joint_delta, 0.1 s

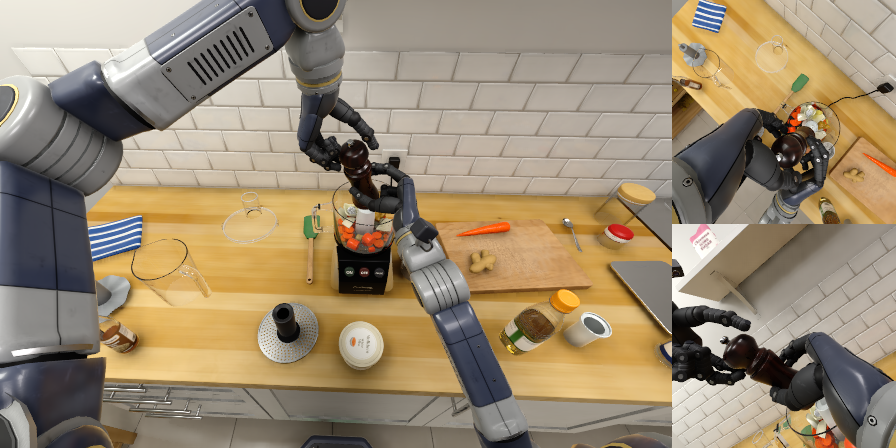R joints 39 14 -61 116 -8 -25 91, 542 -35 333, 59 80 -7, 77 -54 34, 36, tips 15 20 124, 24 71 126, 6 71 125, -10 43 56, -22 42 51. L joints 15 111 -73 70 97 -102 139, 526 -11 405, 5 -66 -75, -27 -73 63, 64, tips 15 -7 124, 24 -86 126, 6 -86 125, -10 -41 66, -22 -39 59. Torso joints 694. Base. Head 2 46. Camera 115 3 656, 69 2 -72, 4 -100 0

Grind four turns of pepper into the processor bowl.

R498502502501500497502485t503522495i499489498m500490497r500500500l501499501 L499500501497515493591482t500488500i500511500m500512500r500500500l500500500 T499 B500500500 E500500
